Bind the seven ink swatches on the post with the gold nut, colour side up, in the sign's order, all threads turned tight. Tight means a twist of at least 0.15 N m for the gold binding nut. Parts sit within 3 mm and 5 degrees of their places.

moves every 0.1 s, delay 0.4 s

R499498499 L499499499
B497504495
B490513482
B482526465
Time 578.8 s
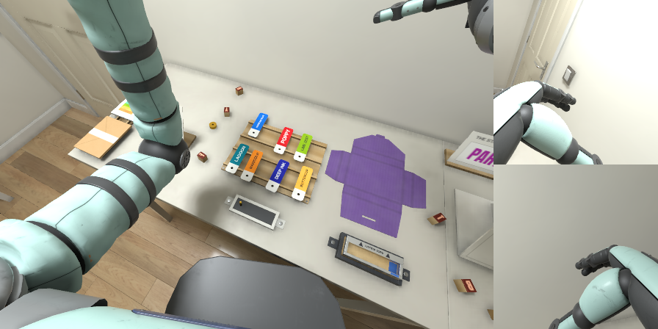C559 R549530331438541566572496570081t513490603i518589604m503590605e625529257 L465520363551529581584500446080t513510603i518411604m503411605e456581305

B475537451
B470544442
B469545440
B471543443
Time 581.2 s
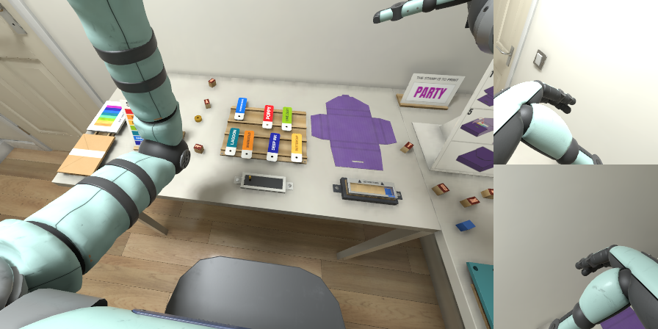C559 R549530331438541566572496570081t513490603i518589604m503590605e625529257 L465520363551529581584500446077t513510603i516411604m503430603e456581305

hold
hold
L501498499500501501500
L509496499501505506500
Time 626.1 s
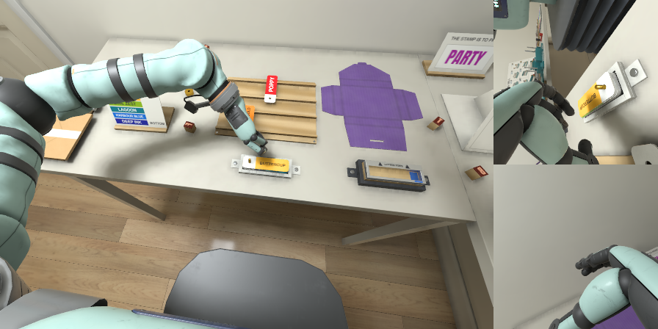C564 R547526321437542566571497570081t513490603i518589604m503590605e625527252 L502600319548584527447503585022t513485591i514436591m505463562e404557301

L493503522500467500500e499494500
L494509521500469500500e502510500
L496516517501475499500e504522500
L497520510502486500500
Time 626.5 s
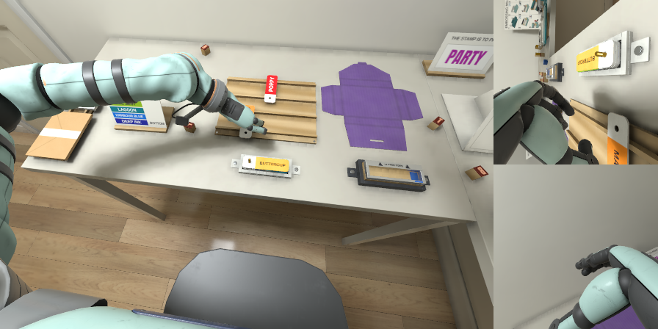C564 R547526321437542566571497570081t513490603i518589604m503590605e625527252 L498601331527584547411503546022t513485591i514436591m505463562e399550299

L498518503501494500500
L499508500
hold
hold
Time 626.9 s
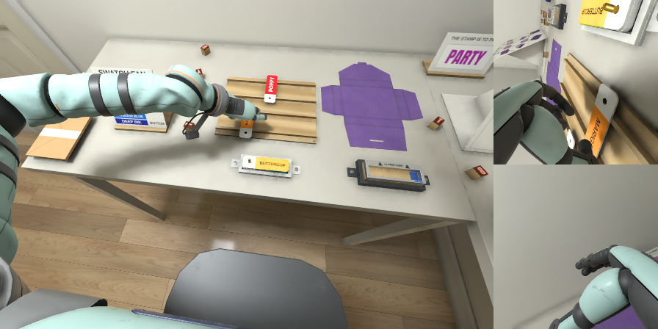C564 R547526321437542566571497570081t513490603i518589604m503590605e625527252 L495608338510583554401503512022t513485591i514436591m505463562e399556298

hold
L501499500t501496500i500505500
hold
Li500505500
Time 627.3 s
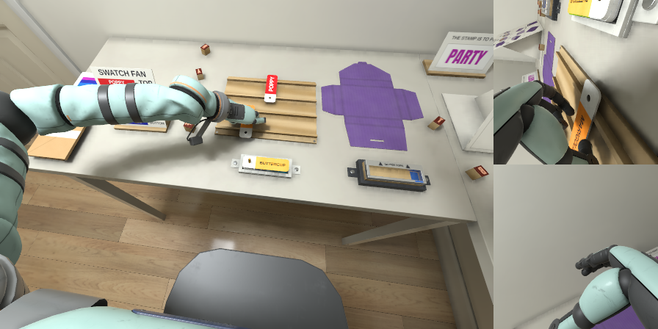C564 R547526321437542566571497570081t513490603i518589604m503590605e625527252 L495610338509583554401504511022t513485591i514436591m505463562e400559298

Lt500497500i500505500
Li500505500
Lt500502500i500501500
Lt500500499i500501499m500500499
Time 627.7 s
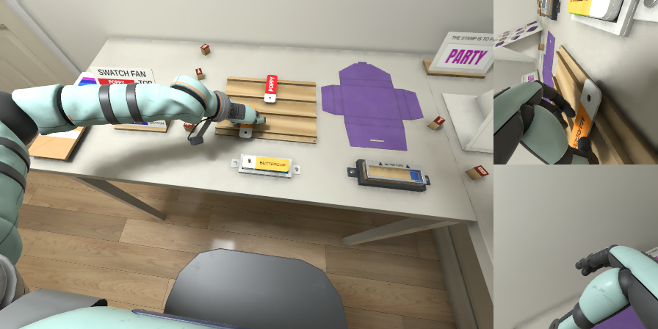C564 R547526321437542566571497570081t513490603i518589604m503590605e625527252 L495610339509583554401504511017t514482591i514441591m505463562e400559298

Lm500500498
Lt500498499i500503499m500500497
L500496499
L500487497500502500500m500500498
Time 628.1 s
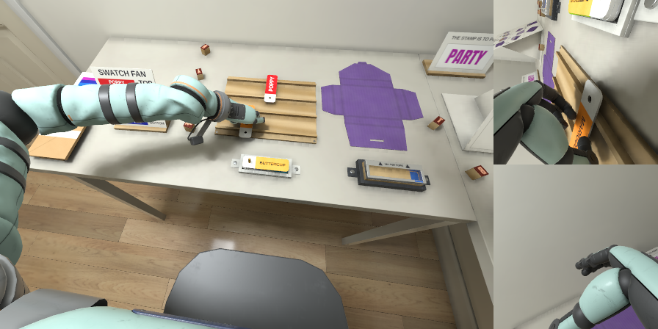C564 R547526321437542566571497570081t513490603i518589604m503590605e625527252 L495610339509583554401504511016t514482591i514443591m505463562e400559298

L501478495500506500500
L503480487500515501500
L504487480500525501500
L505493477500530500500e502488502
L506497477500532499500e504506501
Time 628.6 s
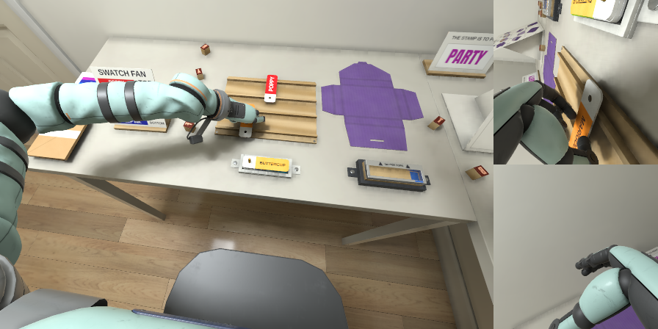C564 R547526321437542566571497570081t513490603i518589604m503590605e625527252 L496606338511583554401504514016t514481591i514442592m505463559e399554298

L507499476499533500500e508517503
L508499476499533500500e512520505
L508499475499533499500e516517507
L508499476500533499500
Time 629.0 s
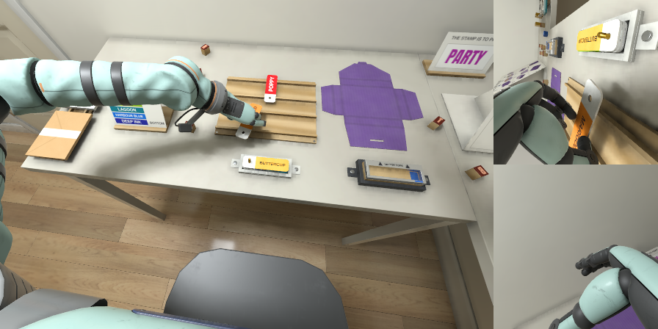C564 R547526321437542566571497570081t513490603i518589604m503590605e625527252 L499602329532583545416502555016t514481591i514442592m505463558e399549299

L508500476500533500500
L508499476500532500500
L507499477500531500500
L507500480500529500500
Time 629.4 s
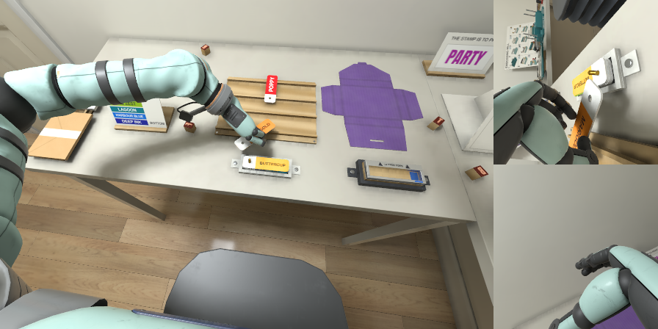C564 R547526321437542566571497570081t513490603i518589604m503590605e625527252 L502602319548583527448503585016t514481591i514442592m505463558e405556302

L506500484500523501500e526497509
L503499489500516501500
L501498493500508500500
L500498497
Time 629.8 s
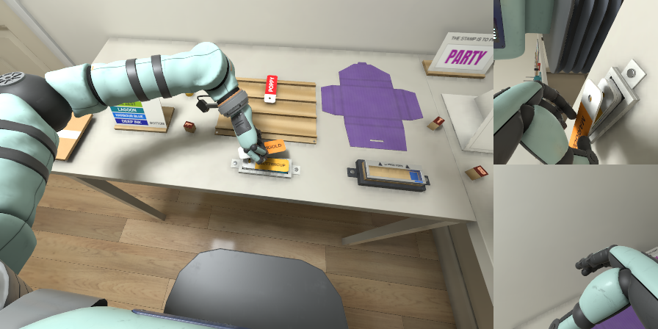C564 R547526321437542566571497570081t513490603i518589604m503590605e625527252 L507603307556583498499503600016t514481591i514442592m505463558e417559306

hold
hold
L499505499500500501500
L499511499500499502500
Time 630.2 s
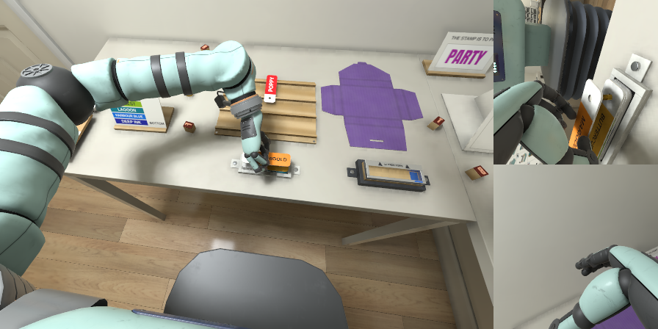C564 R547526321437542566571497570081t513490603i518589604m503590605e625527252 L508603304555583490514503599016t514481591i514442592m505463558e422557308

L499512499500499502500
L499511499
L499507499
hold
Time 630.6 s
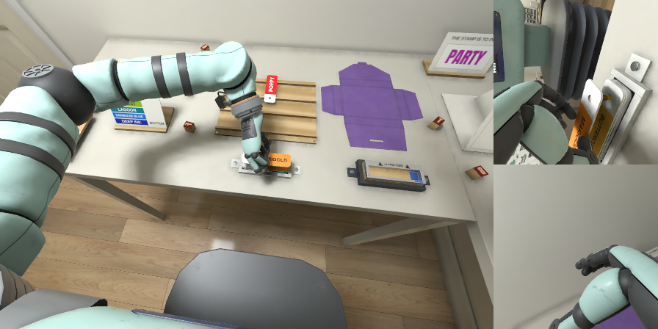C564 R547526321437542566571497570081t513490603i518589604m503590605e625527252 L508605304554584490514503599016t514481591i514442592m505463558e422559308

hold
Lt500499500i500502500
Lt501500500i500501500
Lt500501500i500499500
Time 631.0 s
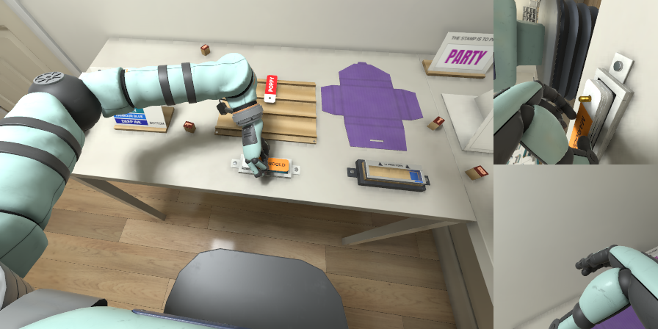C564 R547526321437542566571497570081t513490603i518589604m503590605e625527252 L507609304553584490513504599016t514481591i514442592m505463558e423561308

Lt500502500i500498500
L500498499t500503500i500497500
Lt499504500i499495500m500500501
Lt499502500m500500502
Lt500501500m500500503
hold
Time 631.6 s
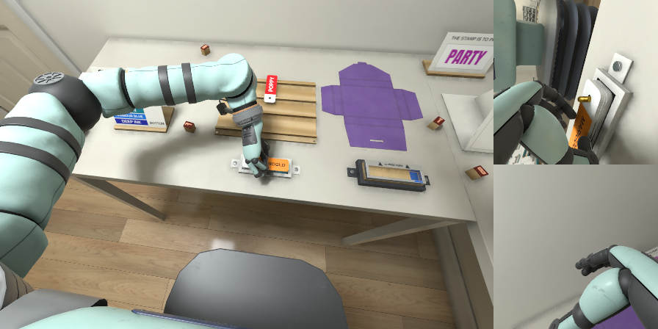C564 R547526321437542566571497570081t513490603i518589604m503590605e625527252 L507609304553584490513504599018t514483591i514441592m505463558e423561308

Lm500500502
L499491500
L499478501500499500500
L500475511500491499500
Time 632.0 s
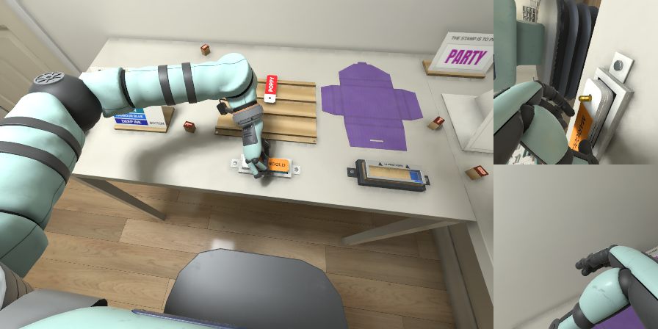C564 R547526321437542566571497570081t513490603i518589604m503590605e625527252 L508609304553584490513504599023t513485591i513437592m505463561e423561308

L502482527500479499500e489490499
L503491539500471499500e488495498
L503497545500467499500e489500497
L504499547501465499500e491501497
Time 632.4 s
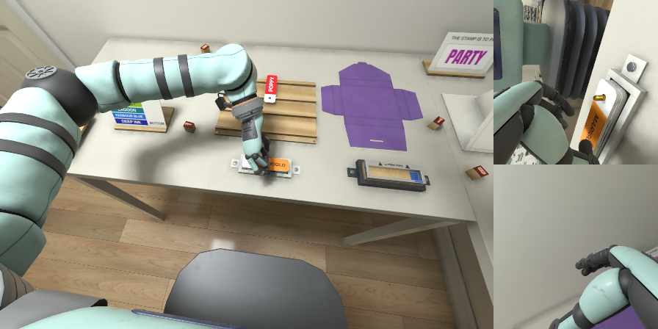C564 R547526321437542566571497570081t513490603i518589604m503590605e625527252 L508601308554584496503504600023t514485591i513436592m505464562e421557308

L504499548501464499500e494499498
L504500548502464498500e497497499
L505500547502464499500
L506500548502464499500
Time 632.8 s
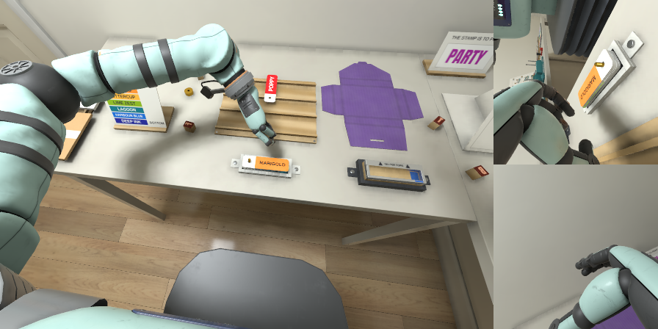C564 R547526321437542566571497570081t513490603i518589604m503590605e625527252 L510600329550584522454504589023t514485591i513436592m505464562e416555307

L506500548502464499500
L506503545502466500500
L505509540502470500500e526480508
L504515529502478500500
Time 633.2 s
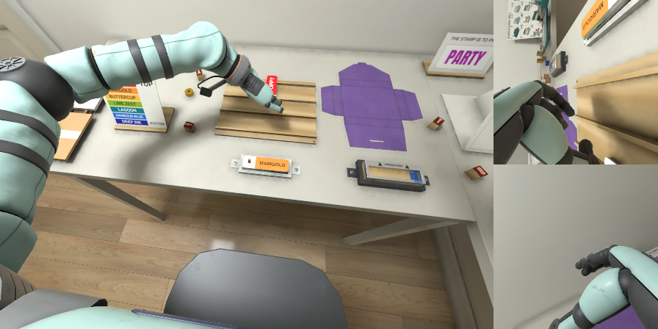C564 R547526321437542566571497570081t513490603i518589604m503590605e625527252 L511601349535583544419504558023t514485591i513436592m505464562e417553308

L502520515502488500500
L500518504
L499508500501499500500
L499501498
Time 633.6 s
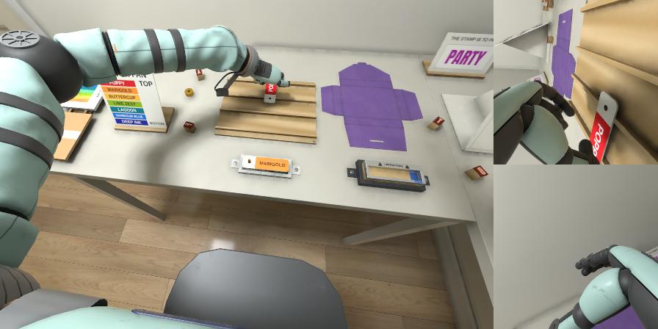C564 R547526321437542566571497570081t513490603i518589604m503590605e625527252 L513606368512582556401503517023t514485591i513436592m505464562e426545310

hold
hold
hold
Lt500497500i501503500
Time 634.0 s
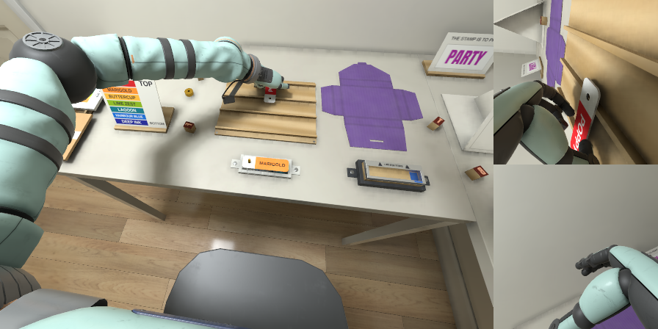C564 R547526321437542566571497570081t513490603i518589604m503590605e625527252 L513610369511582557401503514023t514485591i513436592m505464562e428547311

Lt500495500i501505500
Li501505500
Lt500496500i500505500
Li500505500
Lt500502499i500501499
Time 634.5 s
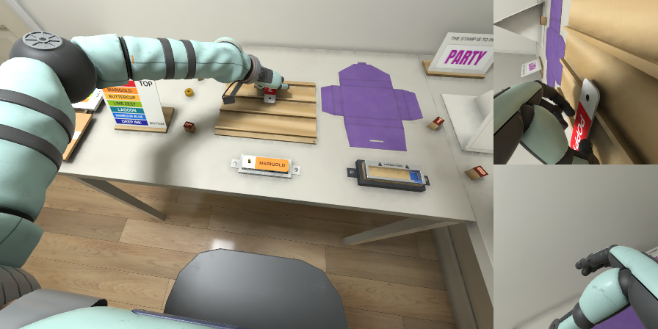C564 R547526321437542566571497570081t513490603i518589604m503590605e625527252 L513610369511582557401503514018t514482591i514440592m505464562e428547311

Lt500501499i500502498m500500499
Lt500500499m500500498
Lt500497500i500502500m500500497
hold
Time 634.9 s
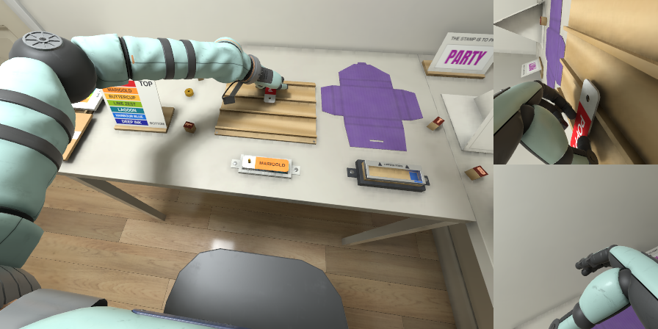C564 R547526321437542566571497570081t513490603i518589604m503590605e625527252 L513610369511582557401503515016t514482591i514442592m505464562e428547311

Lm500500498
Lt501499499
Li501503499
hold
L500496498
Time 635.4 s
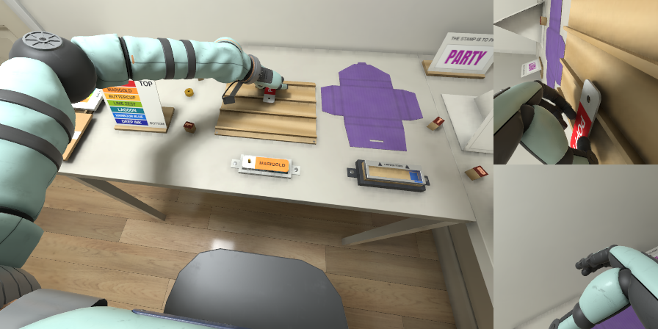C564 R547526321437542566571497570081t513490603i518589604m503590605e625527252 L513610369511581557401503515016t513481591i514442592m505463559e428547311

L499486496500501500500
L498477492500504500500
L497480479500514500500
L495487465500524500500
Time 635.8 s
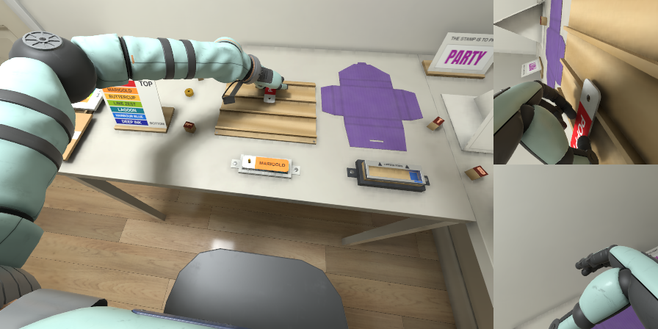C564 R547526321437542566571497570081t513490603i518589604m503590605e625527252 L513610368511582557401503515016t514481590i515442592m505463558e428547311

L493494457500530499500
L493497454500533499500
L494499453499534500500e490519494
L494500453499534500500e495514496
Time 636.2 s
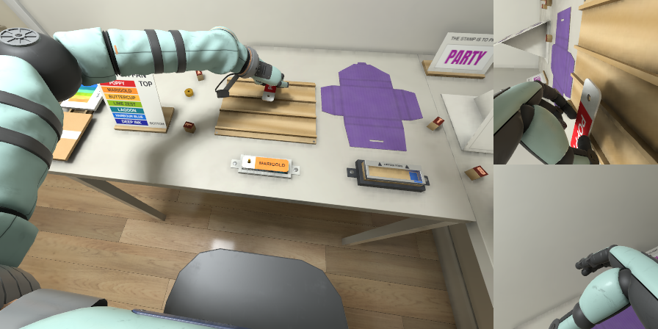C564 R547526321437542566571497570081t513490603i518589604m503590605e625527252 L512603360521582554406502534016t514481590i515442592m505463558e421548309

L495500453499534499500e499512498
L495499453499534500500e504509500
L495500453500534500500e508506501
L496500454500533500500e511504503
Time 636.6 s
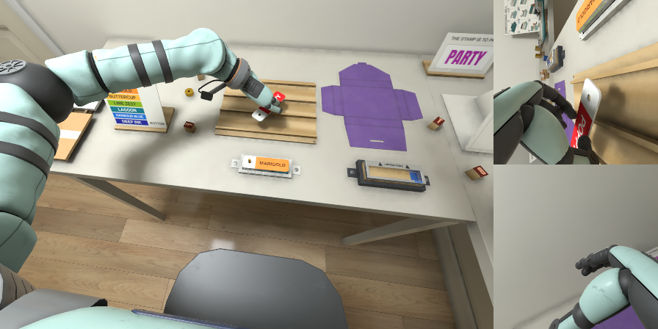C564 R547526321437542566571497570081t513490603i518589604m503590605e625527252 L510602339545581537434502575016t514481590i515442592m505463558e415556306

L496500457499531500500e513503504
L496500462499529500500
L497499471499522501500
L498499480499515501500
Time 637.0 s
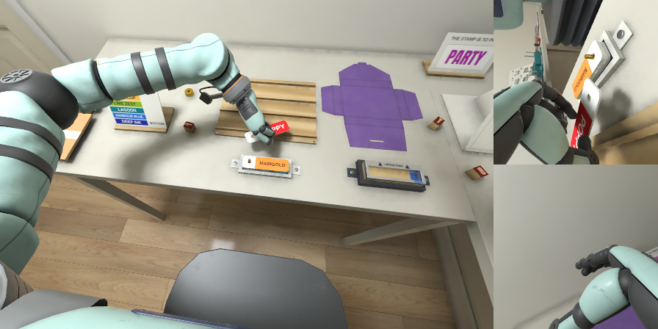C564 R547526321437542566571497570081t513490603i518589604m503590605e625527252 L509603318557581511478502598016t514481590i515442592m505463558e416558306

L499499489
L499499496500502500500
hold
hold
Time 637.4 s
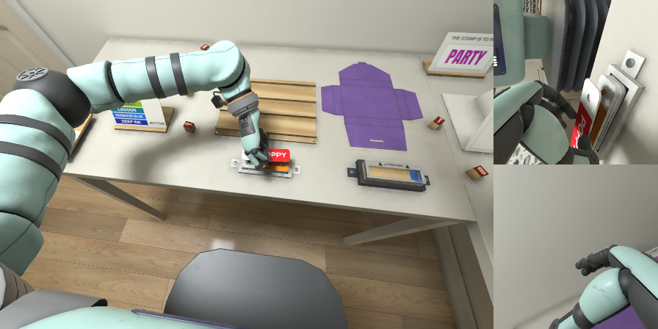C564 R547526321437542566571497570081t513490603i518589604m503590605e625527252 L508603305557581491512503599016t514481590i515442592m505463558e420558307

L500504498
L501509498501500501500
L500511498
L499510499
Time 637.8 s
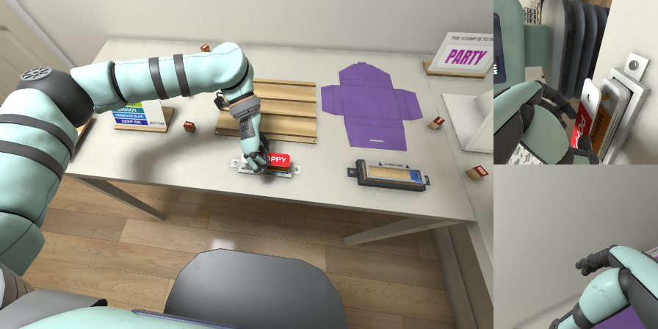C564 R547526321437542566571497570081t513490603i518589604m503590605e625527252 L508603304557581490514503599016t514481590i515442592m505463558e421558307

L499505499
hold
hold
Li500502500
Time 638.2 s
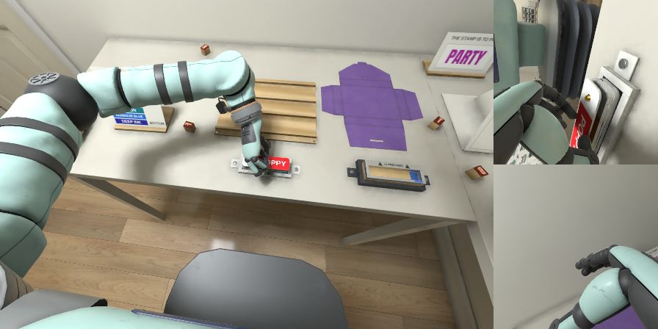C564 R547526321437542566571497570081t513490603i518589604m503590605e625527252 L508608304556582490514503599016t514481590i515442592m505463558e421561307

Lt500499500i500500501
Lt500501500i500499500
Lt500502500i500498500
Lt500503500i500497500
Lt500504500i500495500
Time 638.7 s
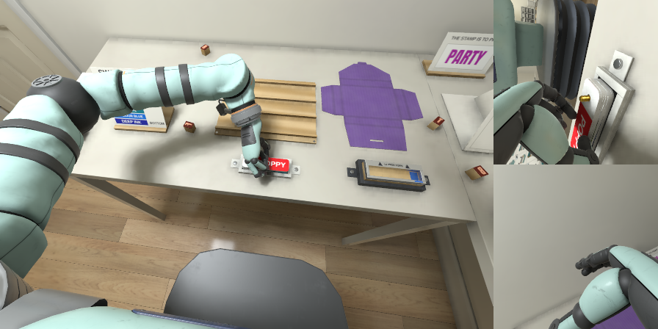C564 R547526321437542566571497570081t513490603i518589604m503590605e625527252 L508608304556582490514503599016t514481590i514442592m505463558e421561307

Lt499502500i499496499m500500502
Lm500500503
Lm500500503
hold
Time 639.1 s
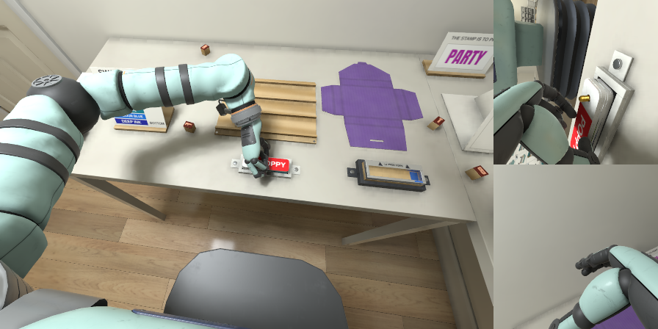C564 R547526321437542566571497570081t513490603i518589604m503590605e625527252 L508608304556582490514503599021t514485590i514438592m505463558e421561307

Lm500500501
hold
L500491500
L500479500
L498473502500494501500e493482502
L495474506500483504500e484479499
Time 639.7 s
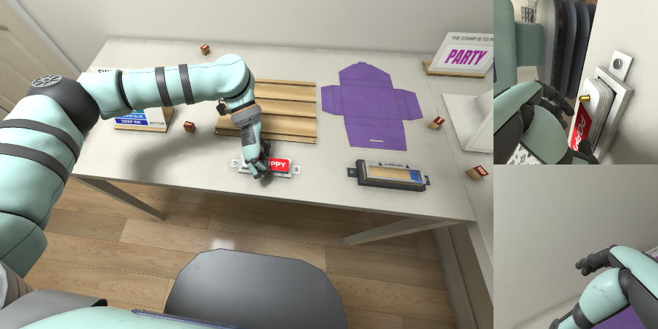C564 R547526321437542566571497570081t513490603i518589604m503590605e625527252 L508608304556582490514502599022t513485590i514436591m505464562e421561307

L493479510500475506500e479481496
L492486513500471507500e479484495
L492491514499469507500e480485494
L493492514498468507500e483484494
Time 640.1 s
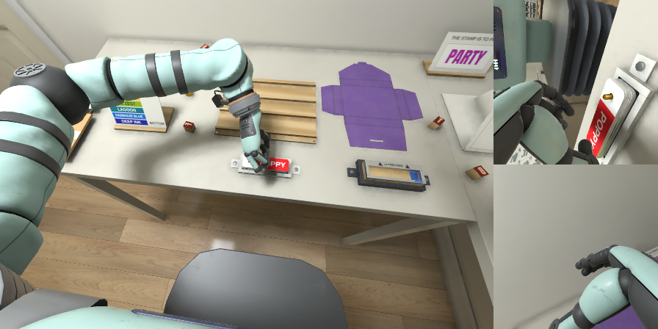C564 R547526321437542566571497570081t513490603i518589604m503590605e625527252 L507599306555584497501503600022t513485590i514436591m505464562e417554307

L493492514498469506500e487482495
L493493515497469506500
L493493515496469506500
L494493514495470505500
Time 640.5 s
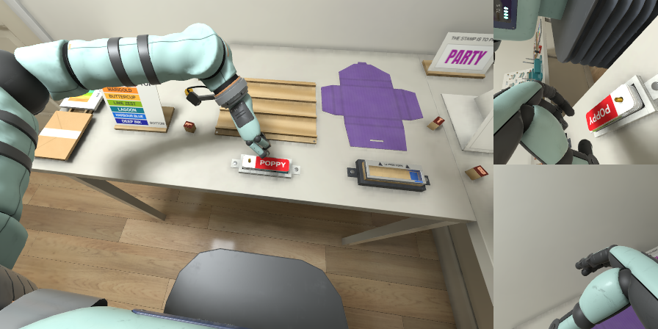C564 R547526321437542566571497570081t513490603i518589604m503590605e625527252 L504594313541589519455502589022t513485590i514436591m505464562e409547305

L495493512496474504500
L496495509497481503500
L497496505498488501500
hold
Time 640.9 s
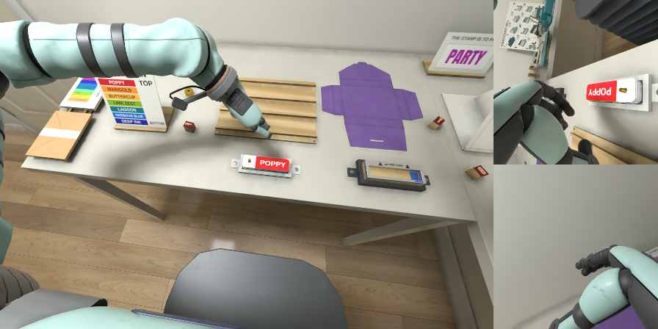C564 R547526321437542566571497570081t513490603i518589604m503590605e625527252 L500592320521594528419501559022t513485590i514436591m505464562e405538303

hold
hold
Lt500500501i500499502m500500501
L500499499t501504506i500494508m499499510
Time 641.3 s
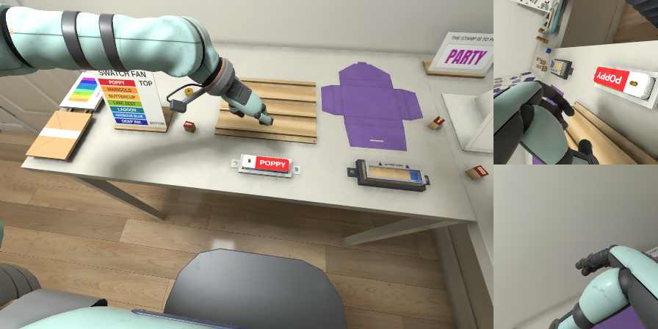C564 R547526321437542566571497570081t513490603i518589604m503590605e625527252 L499591323514595528409500542022t513485590i514436591m505464562e404533302

Lt501512513i502484513m499491528
Lt502521512i504479510m499467539
Lt500521506i506483504m501450531
Lt499513501i504493501m501460515
Lt498507499i503497500m501474503
hold
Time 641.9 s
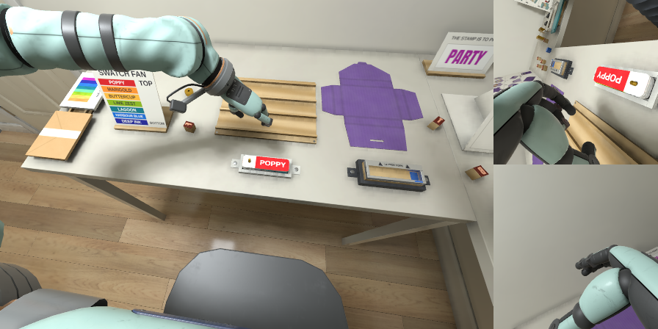C564 R547526321437542566571497570081t513490603i518589604m503590605e625527252 L499591323514595528409500542037t514492600i514424603m504461581e404534302

Li501499500
L498499500500498501500t500496501i500505501m500505500
L496499504499492501500t500490501i500511501m500511500e500492499
L493498509498484501500t500488501i500512500m500511500
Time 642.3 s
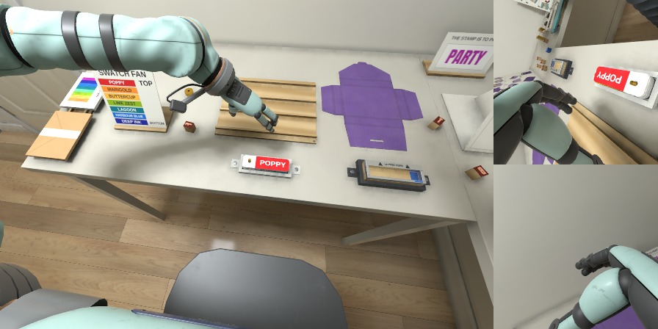C564 R547526321437542566571497570081t513490603i518589604m503590605e625527252 L499591323514595528409500542080t513510603i519412605m505413605e404534302

L490498515496476501500t500487500m500511500
L487498519496470501500t500488500i500507499m500512500
L486498520496468500500t500489500i500510500m500511500
L486498520495467499500t500496500i500504500m500502499
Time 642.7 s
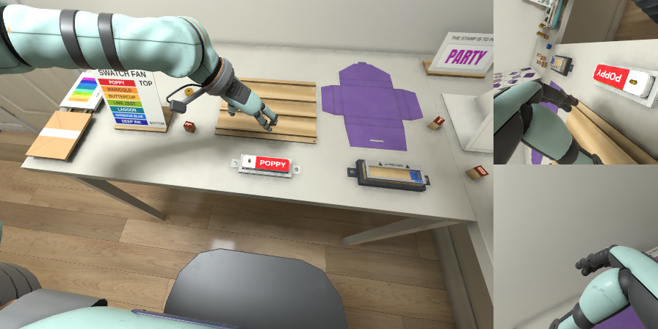C564 R547526321437542566571497570081t513490603i518589604m503590605e625527252 L497591325509596528405500530068t513502605i520422606m505420605e404530301

L485498521495467499500m500501500
L485498521496467499500t500497500i500503500m500503500
L485499520496467498500i500503500m500503500
L485499520496466498500t499500500i500501500m500501500
